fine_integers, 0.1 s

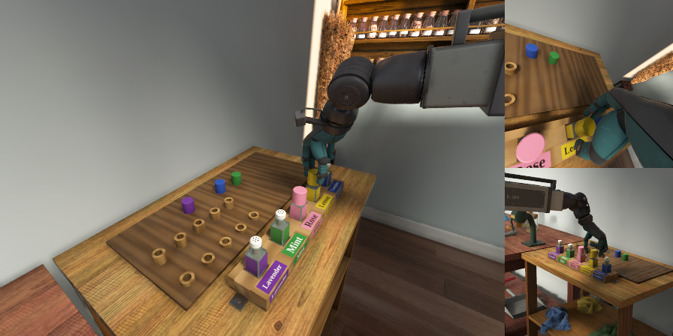R 628 -61 96, -12 12 -99, 63 -76 -17, 42, tips 15 19 122, 24 76 123, 6 76 123, -9 31 78, -18 32 70. Camera 498 428 367, 47 -75 -46, -85 -52 -2
62837,-6114,9605,-28098,-10188,1073,4215,1489,1868,12198,2396,7571,12319,624,7595,12260,-852,3136,7807,-1824,3207,6993

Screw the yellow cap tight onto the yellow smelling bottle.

62846,-6169,9635,-24973,-16746,1416,4248,1486,1847,12160,2397,7555,12319,620,7619,12255,-868,3076,7707,-1807,3243,6981
